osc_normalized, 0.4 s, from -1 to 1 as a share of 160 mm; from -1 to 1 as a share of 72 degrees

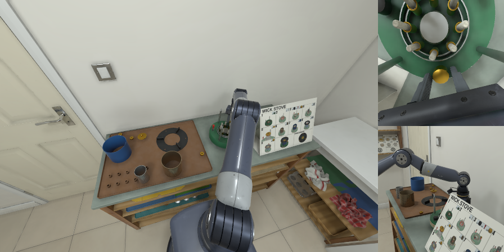R 611 -353 78, -1 0 -100, 68 73 -1, 42. Base. Head -16 45. Camera 20 130 747, 68 -19 -71, -27 -96 0

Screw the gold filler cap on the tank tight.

[0.000, 0.000, 0.000, -0.001, 0.002, -0.044, 0.96, 0.000, 0.000, 0.000, 0.000, 0.000]
